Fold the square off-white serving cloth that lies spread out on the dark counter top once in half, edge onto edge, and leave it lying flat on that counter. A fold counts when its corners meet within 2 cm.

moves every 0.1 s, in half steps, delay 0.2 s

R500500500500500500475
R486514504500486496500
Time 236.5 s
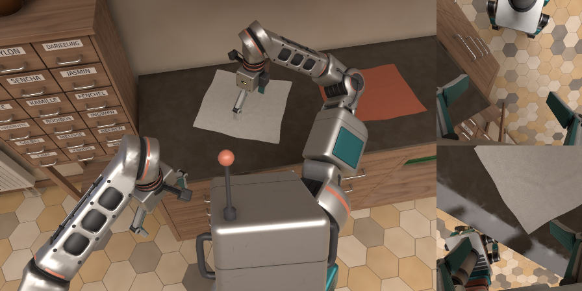C556 R523685412500600500559500581144e595662411 L460678317500600500442500418144e419634247

R465536510500466488460
R445556518498446483468
R434564525497438480462
R429564530499436481500
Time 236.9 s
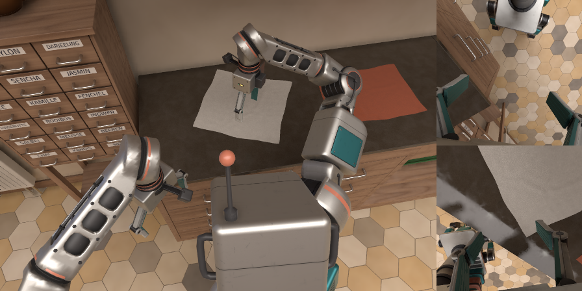C556 R519688413504600500549498587098e593662411 L461678317500600500442500418144e419634247

R427562533500436479460
R421562537500436479473
R415562543501438482474
R412564545500440484500
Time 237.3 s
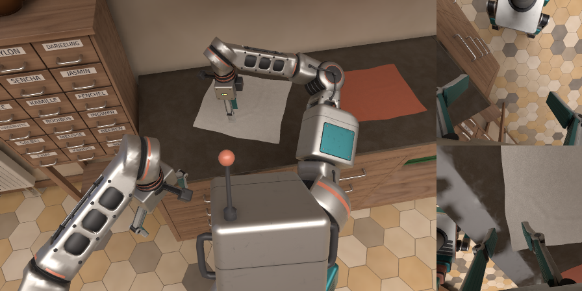C556 R507699418517599503511495599041e579659414 L460678317500600500442500419144e419634247

R412566545499444486500
R413566544500450487500
R414568542502456488500
R421564537501464489500
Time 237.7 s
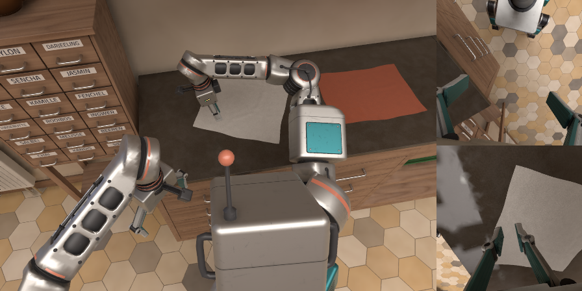C556 R492711425526596509475498597026e561657414 L460678317500600500442500418144e419634247

R431558531501470494500
R444550524500478496500
R454544518501484498500
R468530512
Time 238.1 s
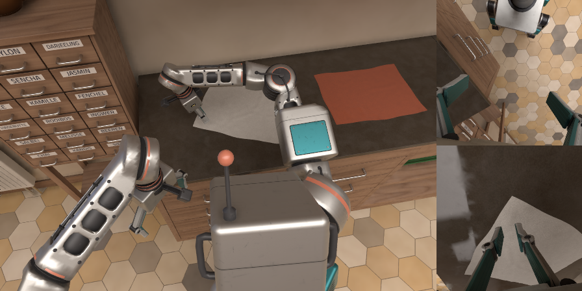C556 R478722431530594515455500589026e544660413 L460678317500600500442500418144e419634247

R483516507502496501500
hold
R500500500
hold
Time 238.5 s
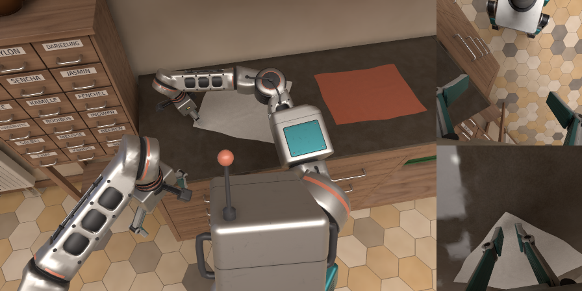C556 R473727433530594517450501587026e537663412 L460678317500600500442500418144e419634247

hold
R499506502
R499516502
R498524504
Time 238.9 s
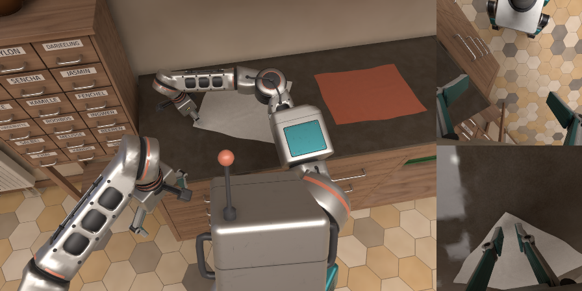C556 R473727433530594517450500587026e537663412 L460678317500600500442500418144e419634247

R499524502
R499518502
R500512500
hold
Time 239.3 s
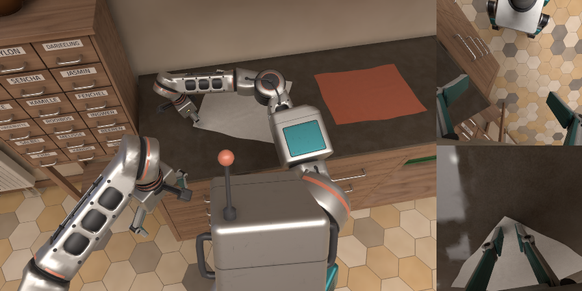C556 R473730434530594517450500587026e537665413 L460678317500600500442500418144e419634247

R500510500
hold
hold
R502510501500500500494
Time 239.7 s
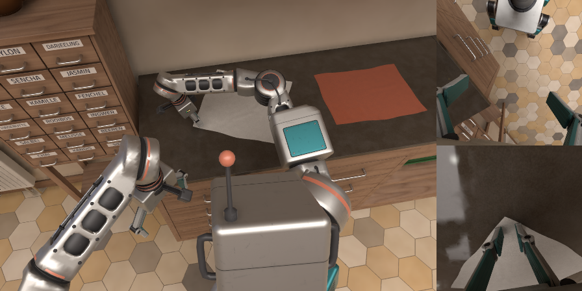C556 R473730434529594517450500587026e537666413 L460678317500600500442500418144e419634247

R502508501
R505506503500500500490
R507506504500500500490
R507506504500500500490
R509506505
R509506505
R508506507501500498491
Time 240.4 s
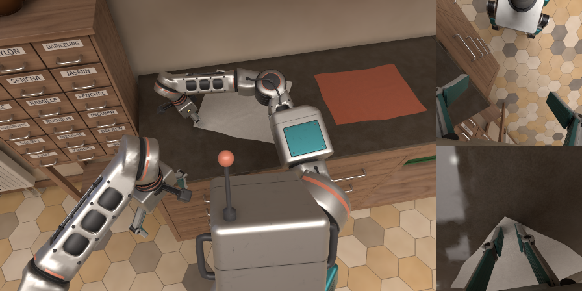C556 R473730434529594517450500587025e538666413 L460678317500600500442500418144e419634247

R506506506501500498492
hold
R503504504500500500495
hold
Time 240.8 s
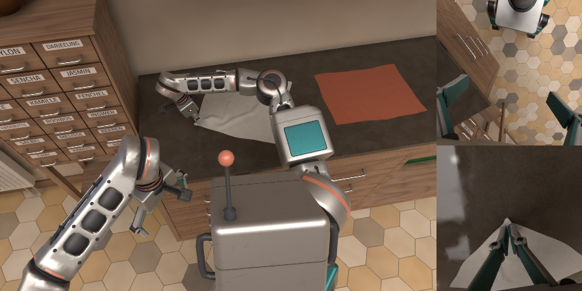C556 R474731434529594517450500587005e539666414 L460678317500600500442500418144e419634247

R502502501
hold
hold
R494496485501496498500
R486492467501492498500
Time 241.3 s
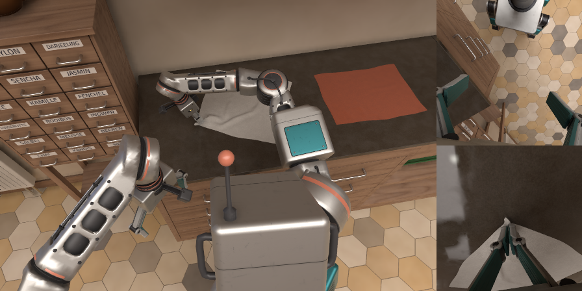C556 R475731435529594517450500587001e539666414 L460678317500600500442500418144e419634247

R479490443501486498500
R476492428500482500500
R476496419498478499500
R478500415498476499500
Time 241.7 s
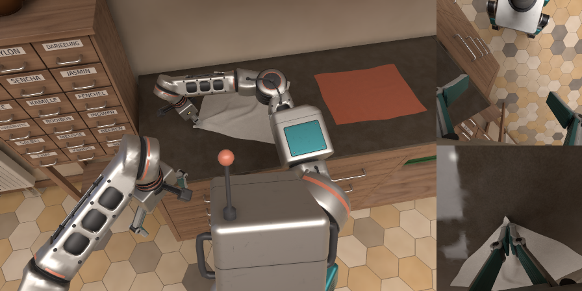C556 R473730430529594519447500585001e538665413 L460678317500600500442500418144e419634247

R482500413498476499500
R487500411498476499500
R493500412497474501500
R498502412497474501500
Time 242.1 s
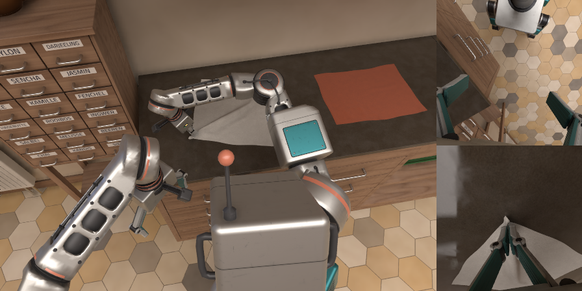C556 R469729415527594523435500576001e535663412 L460678317500600500442500418144e419634247

R502502417498476499500
R505502423500478500500
R508500436500482500500
R509500450500484500500
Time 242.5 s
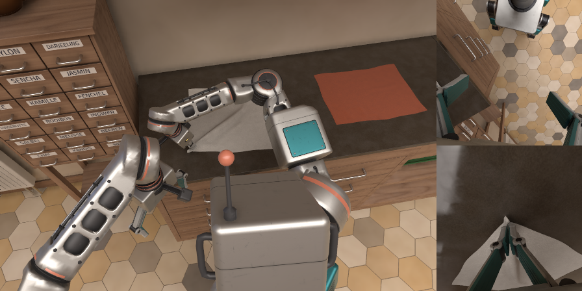C556 R468729400523594526424500565001e533662410 L460678317500600500442500418144e419634247

R506500469498490499500
hold
hold
hold
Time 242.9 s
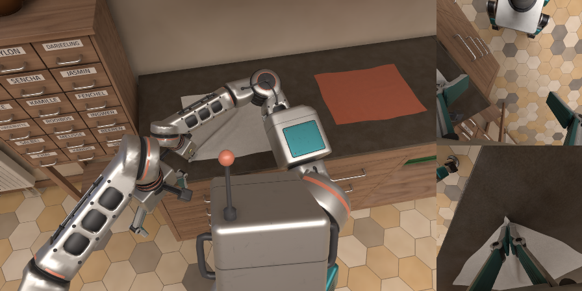C556 R470729390520594529418500557001e532662410 L460678317500600500442500418144e419634247

R500508500
R500512500500500500510
R499512497500500500508
R497506496500500500518
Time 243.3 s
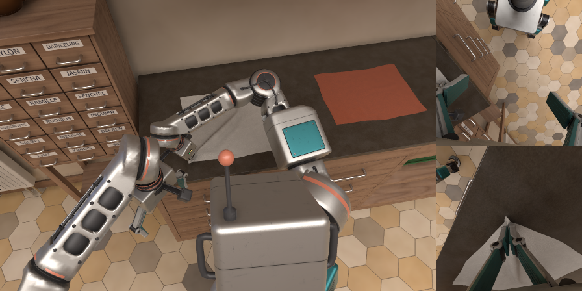C556 R470730390520594528418500557001e531662410 L460678317500600500442500418144e419634247

R497502494
R497504494500500500518
R494504494
R497504494 L501502503500498500490
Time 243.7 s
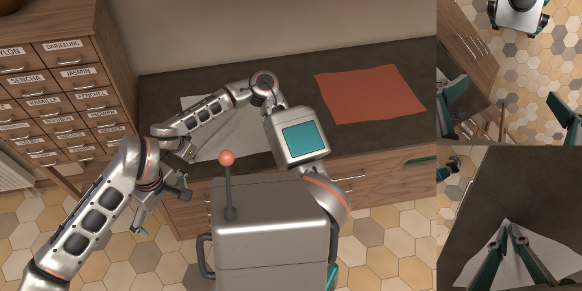C556 R469731389520594528418500557009e531663410 L460678317500600500442500418144e419634247

R497502496 L510514510501488494500
R499496497 L520526522502476488479
R500478500 L527538530502468483500
R504458500499502502500 L530538537503462481488
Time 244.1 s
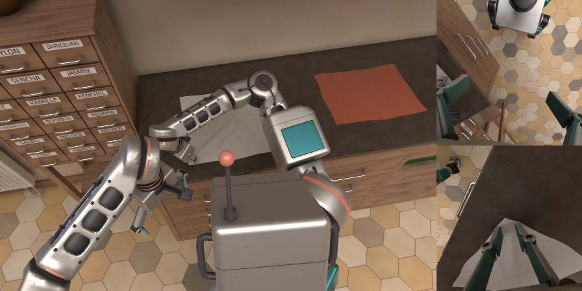C556 R468730388520594528418500557029e530662409 L461678317501600500444501417136e419635247

R525454500498514508500 L531538540504462480500
R553466499498528512500 L529536543504462480488
R570482501496538516500 L527538547504462480500
R575488504495542518500 L525536550504460480487
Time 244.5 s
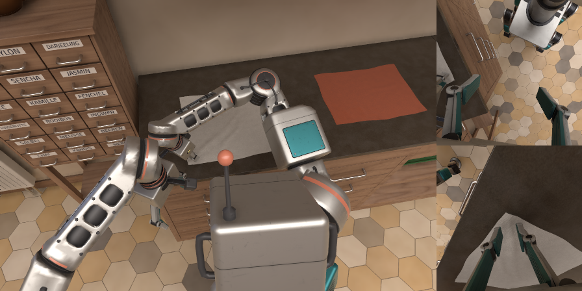C556 R470725388519594528419499559029e532659409 L466685323511599503463507407111e415643253

R574486502494542519500 L524534552504460480500
R574486502494542519500 L521532553504462480487
R572488505495540518500 L518532555504462480500
R571490507495540518497 L517532557504462480487
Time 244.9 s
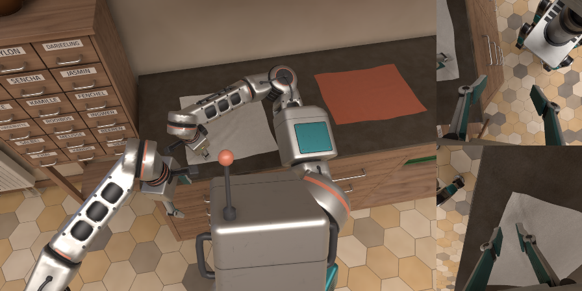C556 R482722388514597521436493576029e547663415 L470691332522597510487513402088e412652258

R570490509495542518500 L513532560504462480500
R570490509495542518500 L512532561504462480486
R571492511493542517500 L509532564504460480500
R570496513493540517500 L504532564506460481485
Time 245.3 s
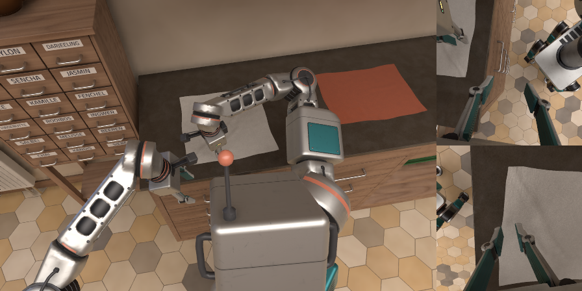C556 R495720389506599516457489590026e564669418 L473697342530594518512515402064e411661262

R572496514495542518500 L503532565505460482500
R573498517495542518500 L500532566505462482488
R575500520495542518500 L497534569504462480500
R576504523494540519500 L491538570504462480500e499564518
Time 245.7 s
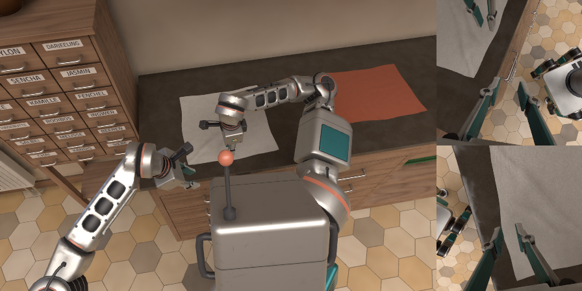C556 R507719392498599511483489598026e582675418 L474702353536589528536514408037e410670266

R580508525495540518500 L489542571504460480500
R583512527495540518500 L489544571504460480500
R588516530495542518500 L483548573506460481500
R592522532495540518500e622574418 L479554573505462482500
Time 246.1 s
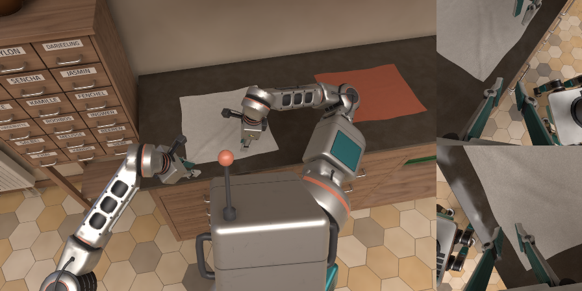C556 R521719396489599509509492599026e603684413 L473709365538584538558510419026e410680270

R592526532496536516500e607576412 L478558570504466484500
R586528531497530514500 L479558564503468486500
R571528525497522510500 L479554552504476489500
R558524518499516506500 L482548538503482490500
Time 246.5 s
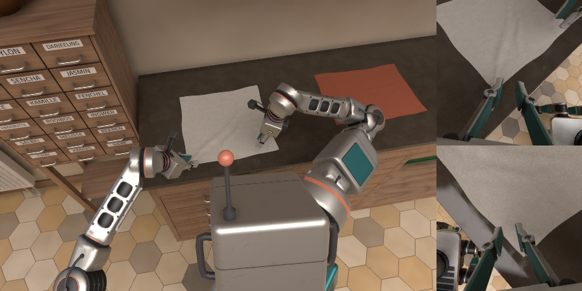C556 R536722401480597510533497594026e625697399 L470718378538579549576504435026e411691273

R535516510 L488532523503490495500
hold
R504502502
L500500500
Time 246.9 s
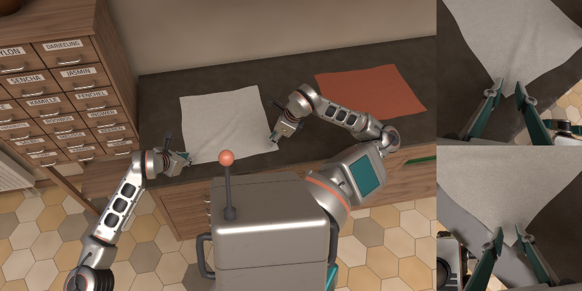C556 R547727405476596511544501590026e636706386 L467726386536576554583499445026e413698274

hold
R500500500
hold
R499504497498502499500 L504504502
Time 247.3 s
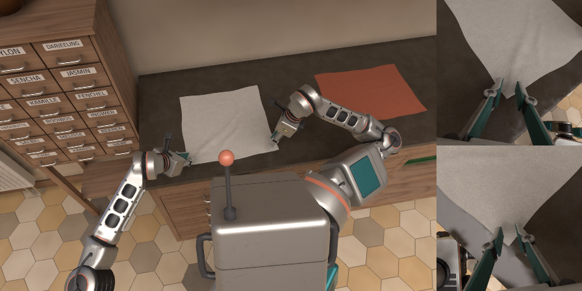C556 R548727405476596512544500590026e636706386 L467727386536575555584500445026e413699274

R499514493498506499500 L507512508500504500500
R498520492 L510520510500506500500
R499520493500504500500 L507520508
R499516497 L504516505
R501512498 L502510501
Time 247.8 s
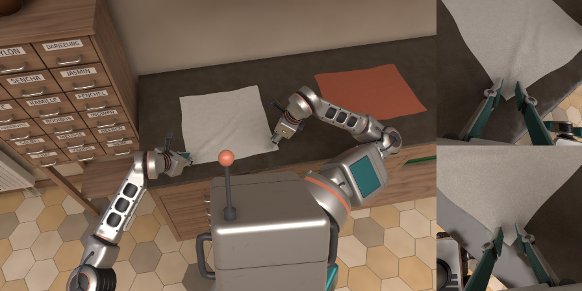C556 R548729404477597511546500589026e636706386 L468728387537575554583500444026e414699275

L502506501
L500504500
hold
hold
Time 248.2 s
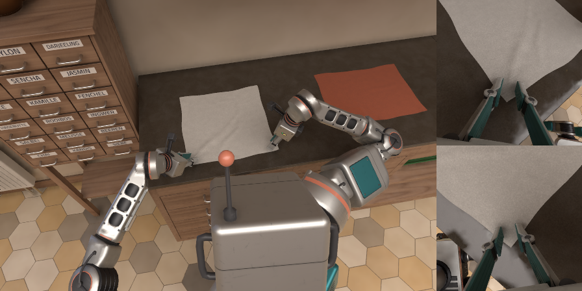C556 R548731404477597512546500589026e637706385 L468730387537575554582500443026e414701275

R499506502500500500492 L501506503499500502492
R496506503500500500490 L503506504499500502490
R495506504500500500490 L503506506497500501490
R494506506498500499490 L502506508500500500492
R494504506498500499492 L502506508
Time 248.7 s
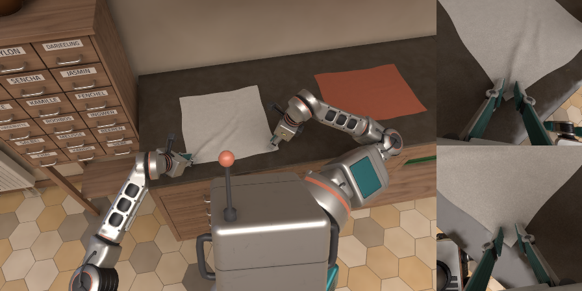C556 R548731404477597512546500589025e637706385 L468730388537575554582500443017e415701276

R494504506500500500493 L503504506500500500495
R495502504 L503504506
R495502504500500500495 L503502506
hold
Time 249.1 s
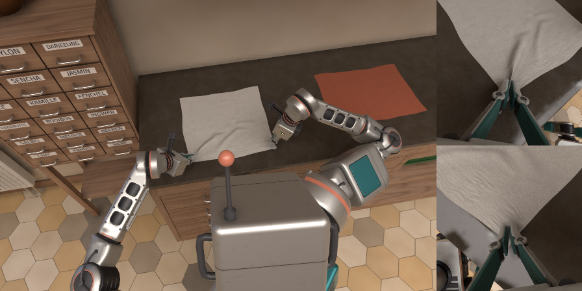C556 R547731405477597511546501589006e636706386 L469731389538575554582500443002e415701276

hold
hold
R500488500500500500518
R500478500502500501536
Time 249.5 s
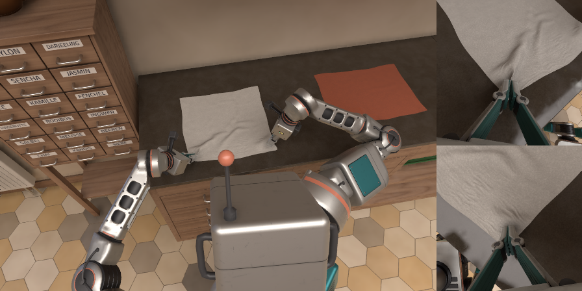C556 R546731405477597511546501589000e636706386 L469731389538575554582500443002e416700277

R503470499
R506474497e494498506
R505482498e494502506
hold
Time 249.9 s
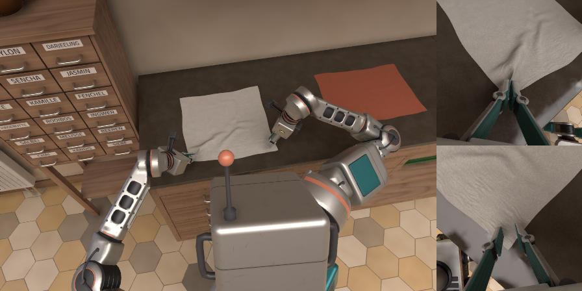C556 R546728405477597512547500589035e635705387 L469731389537575554582500443002e416700277

R500498500501500498500
hold
hold
R496512495500502500500
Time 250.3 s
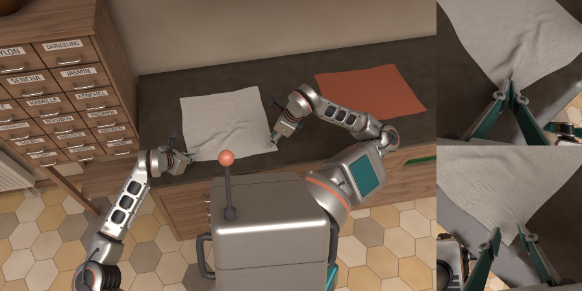C556 R547726405477597512547500589036e634705388 L469731389537575554582500443002e416700277

R492522493
R492528493
R496524495
R499518497
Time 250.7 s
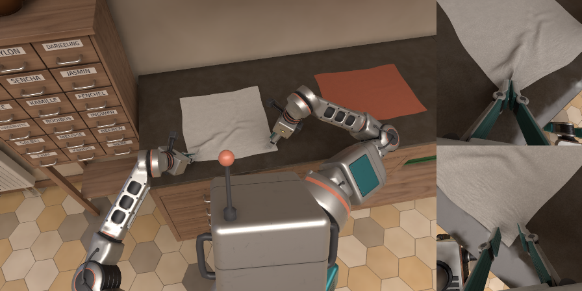C556 R546727404477597513547499588036e634705388 L469731389537575554582500443002e416700277

R500512500
R500506500
hold
hold
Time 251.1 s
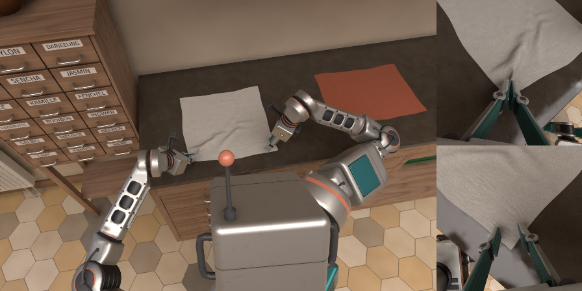C556 R546730403477597513547499588036e635706387 L469731389537575554582500443002e416700277

R498506504500500500490
R495506504500500500490
R493506508500500500490
R493506508500500500490
R493506508500500500490
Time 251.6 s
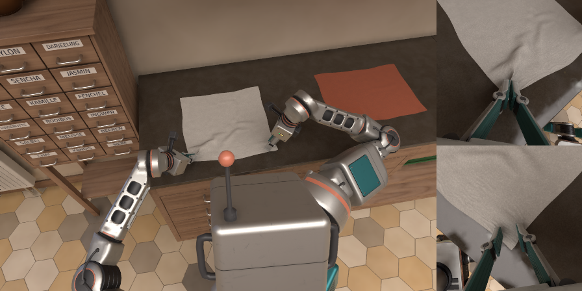C556 R545731404477597513547500588026e635706387 L469731389537575554582500443002e416700277

R493504508500500500492
R493504508500500500492
R493502508
R495502504
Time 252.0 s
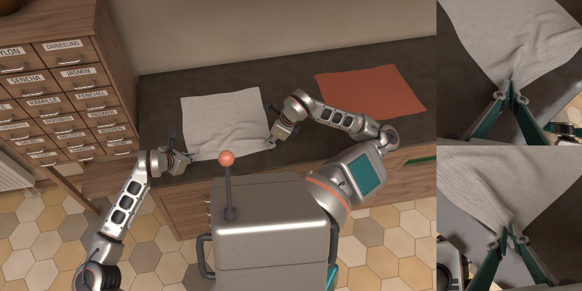C556 R544731405477597512547500588007e634705388 L469731389538575554582500443002e416700277

hold
hold
hold
hold
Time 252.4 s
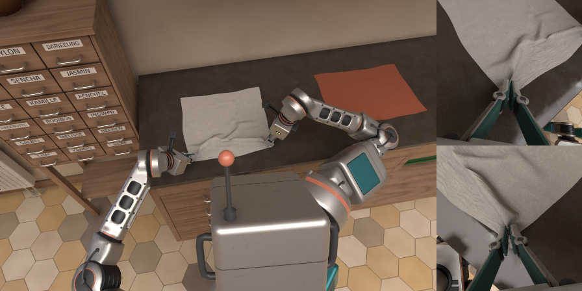C556 R543731406477597512547500588006e634705389 L469731389537575554582500443002e416700277

Le498492499
Le495474497
Le491456495
Le492446493
R501492503503500504500 L500492500500498500500e494446494
R500464509507496513500 L501464503503496499500e497452494
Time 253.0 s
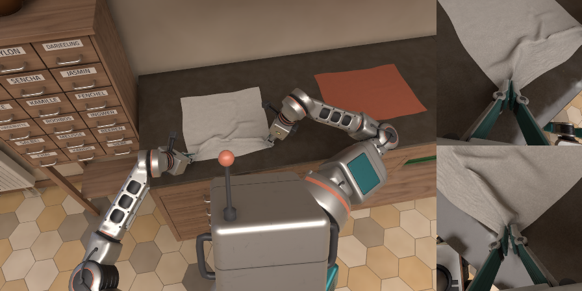C556 R543731406477597512547500588006e634705389 L469731389537575554582500443002e415697277

R500430521511492522500 L503432504505492496500e497454494
R499404536513488530500 L504404502507490495500
R498394549514488533500e499518497 L506394497507488495500
R494392561515488531500e490512510 L507392495507488495500
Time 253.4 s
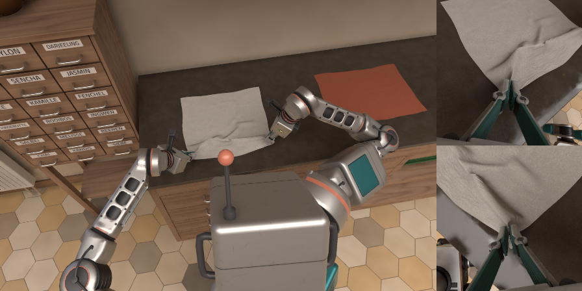C556 R543726407471594515545500589006e635706387 L469726390537574556583500445002e414688276

R491390566513490530500 L512392491507490495500
R489390567512490527500 L515390490507492495500
R487392566511492526500 L518392487506492497500
R483392564510492524500 L520390488506492497500
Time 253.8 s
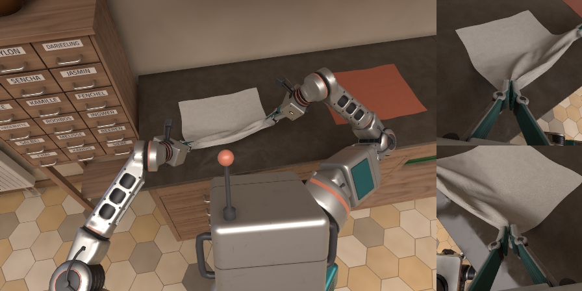C556 R542707417452586520539500592006e633708388 L471707389535571562587500451002e414679274

R482390558509494521500 L517390489504492497500
R483384552509494521500 L519386490504494497500
R483382543508494518500e460456544 L517382493504494497500
R488382534507496517500e456454544 L515382494504494497500
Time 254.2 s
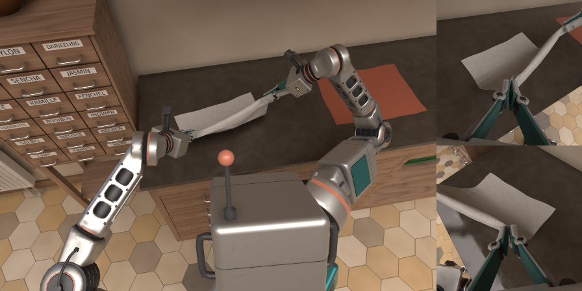C556 R540688428439577521534501594006e629703394 L474688387533568566589500455002e415668272

R491384525506496515500 L508384498504496497500
R496392516505498512500 L504392502504496497500
R498402508504498509500 L504402502
R500416504503498506500 L501416503503498499500
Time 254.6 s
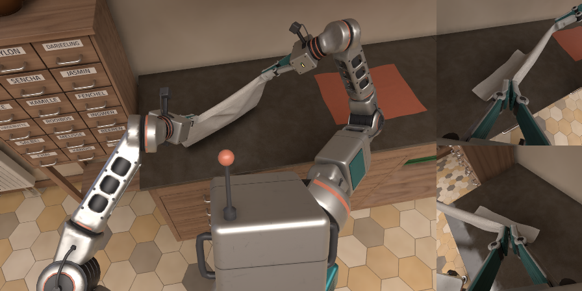C556 R538667435431569522530501595006e622694402 L476667386531566568591500459002e421656272

R499428502502498505500 L499426502
R500436500 L499436502502498501500
R500444500501500503500 L499444502e531464497
R500452500 L502452501e531462494
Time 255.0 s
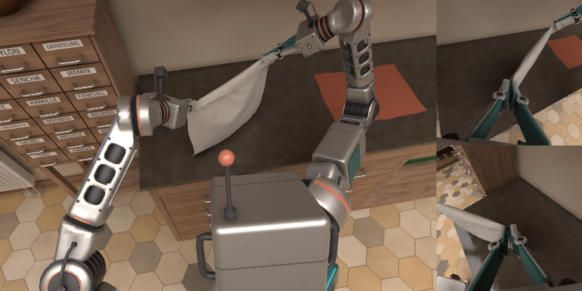C556 R537651436428566522529500596006e615685406 L477651386531565569591499459002e427648272

R497472505 L497472505503496499500e517470489
R486510517 L486508517506492497500
R472548535 L471546532511484497500
R459576551 L458576548512480495500
